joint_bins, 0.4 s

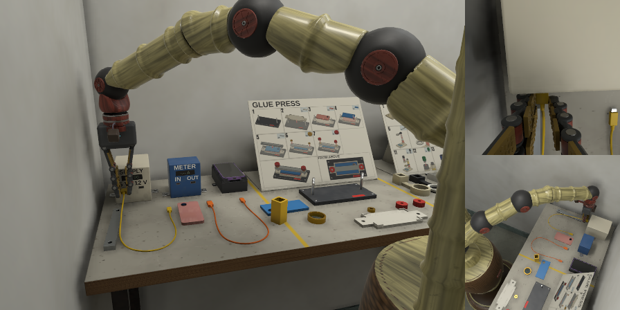R joints -39 54 8 50 0 68 45, 657 505 901, 1 0 -100, -10 -100 0, 15. Torso joints 162. Camera -235 524 1235, 90 -34 -28, -35 -94 0

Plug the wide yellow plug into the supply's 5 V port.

130 133 125 121 128 132 126 0 128
